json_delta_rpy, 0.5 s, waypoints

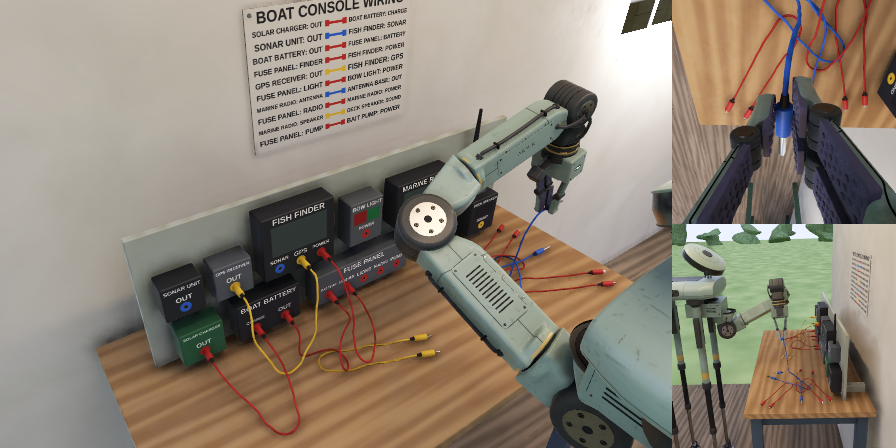R 565 -324 263, 7 -22 -97, 100 7 6, 11. Base. Camera 52 596 853, 67 -48 -56, -58 -82 1

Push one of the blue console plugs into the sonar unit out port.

{"arm": {"position": {"x": 2.0, "y": 57.2, "z": 93.6}, "rotation": {"roll": 0.2, "pitch": 0.6, "yaw": 5.3}, "grip": 0.00}, "base": {"forward": -0.2, "left": -0.3, "turn_left": 0.0}}
